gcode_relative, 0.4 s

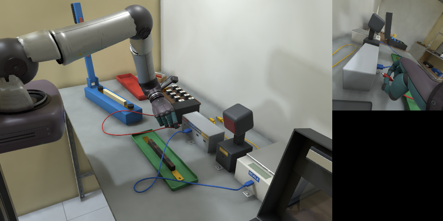R 556 80 35, 25 -39 -89, -24 -91 33, 0, tips 21 37 105, 19 56 108, 7 45 62, -10 43 56, -22 42 51. Base. Camera 127 -727 583, 38 80 -46, 90 -43 0

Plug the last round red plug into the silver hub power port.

G91 G1 X0.2 Y0.6 Z-0.4
M100 (thumb) -2.1 -9.0 6.0
M100 (index) -2.0 7.0 6.0
M100 (middle) 0.0 -0.2 0.3
M100 (ring) 0.4 1.7 -0.8
M100 (little) -0.4 -0.1 0.5
